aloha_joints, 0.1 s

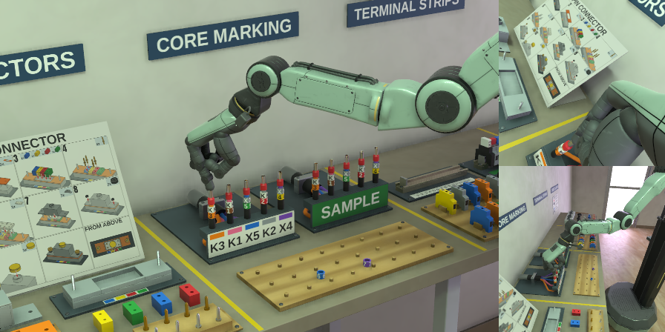R joints -23 39 59 2 -60 -2, 762 315 154, 1 1 -100, 91 42 1, 0, tips 27 52 97, 24 55 148, 8 52 90, -14 48 80. Torso joints 761. Base. Camera -478 1261 804, 71 -60 -37, -65 -76 -3
[-0.400, 0.681, 1.022, 0.026, -1.048, -0.038, 0.00, 0.027, 0.052, 0.097, 0.024, 0.055, 0.148, 0.008, 0.052, 0.090, -0.014, 0.048, 0.080, 0.761, 0.000, 0.000, 0.000]

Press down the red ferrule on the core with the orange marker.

[-0.396, 0.670, 1.078, 0.026, -1.101, -0.042, 0.00, 0.028, 0.054, 0.097, 0.023, 0.062, 0.150, 0.008, 0.052, 0.090, -0.014, 0.048, 0.079, 0.761, 0.000, 0.000, 0.000]
